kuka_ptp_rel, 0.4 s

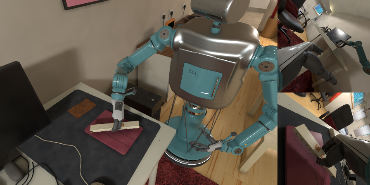R joints 44 43 -32 108 43 -70 -9, 574 -249 799, 20 -21 -96, 74 67 1, 29, tips 16 24 124, 21 68 125, 5 68 125. L joints 1 33 -45 74 -4 57 113, 293 98 660, -8 -98 17, -100 9 2, 96, tips 15 12 123, 21 -106 124, 4 -106 125. Torso joints 203. Camera 928 135 1432, -63 -44 -64, -57 82 0

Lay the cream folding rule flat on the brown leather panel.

R: PTP_REL {A1 -3.72, A2 11.12, A3 6.38, A4 -4.42, A5 16.42, A6 7.04, A7 -15.01}
R: GRIP(14.2)
R: SET_thumb({thumb_x 0.8, thumb_y 5.4, thumb_z -1.1})
R: SET_index({index_x 0.4, index_y -3.2, index_z -0.1})
R: SET_middle({middle_x -0.3, middle_y -1.0, middle_z 0.0})
L: PTP_REL {A1 0.02, A2 0.00, A3 0.00, A4 -0.05, A5 0.01, A6 0.04, A7 0.02}
